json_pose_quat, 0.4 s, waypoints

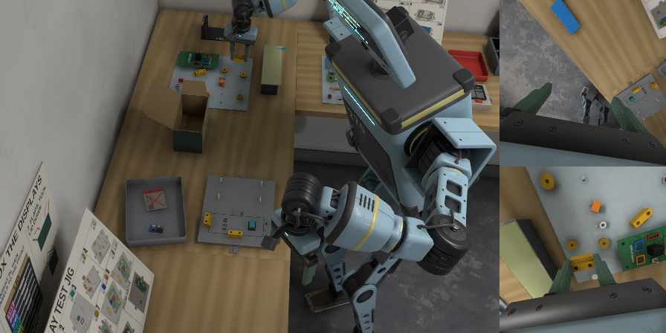R 220 -671 81, 1 -1 -100, 85 -53 1, 39. L 512 361 307, 0 0 -100, 17 -98 0, 110. Base. Camera 958 1077 1430, -30 -64 -71, -93 38 5
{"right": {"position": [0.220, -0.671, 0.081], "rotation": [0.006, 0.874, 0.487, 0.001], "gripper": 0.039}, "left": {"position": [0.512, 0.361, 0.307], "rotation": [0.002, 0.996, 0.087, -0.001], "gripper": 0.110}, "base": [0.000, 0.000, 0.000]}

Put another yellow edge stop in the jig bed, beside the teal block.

{"right": {"position": [0.288, -0.540, 0.091], "rotation": [0.003, 0.869, 0.495, -0.002], "gripper": 0.029}, "left": {"position": [0.512, 0.361, 0.306]}}
